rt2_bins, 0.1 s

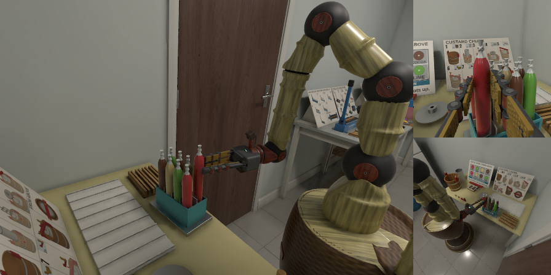R 492 49 196, 79 61 -4, 61 -79 1, 29. Base. Camera 392 662 540, 15 -92 -37, -98 -19 7

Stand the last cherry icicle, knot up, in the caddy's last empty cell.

0 128 128 120 128 128 128 254 128 128 128
